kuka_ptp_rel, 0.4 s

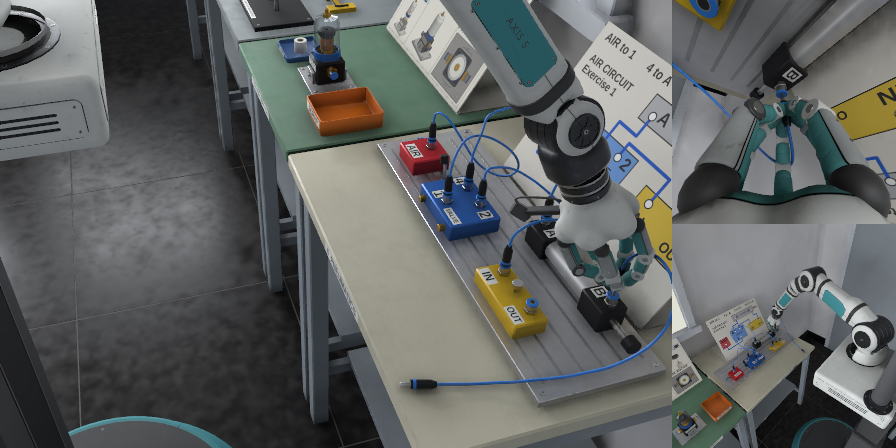R joints 15 69 73 -24 12 17, 765 -207 106, 40 -19 -89, 89 -13 43, 8, tips 0 -8 145, 10 -3 146, 9 10 146, -10 10 146, -9 -2 146. Torso joints 875. Base. Camera 206 -770 771, 22 74 -64, 96 -29 0

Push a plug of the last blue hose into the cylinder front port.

PTP_REL {A1 -0.04, A2 0.71, A3 -0.82, A4 0.23, A5 0.14, A6 -0.20}
GRIP(37.2)
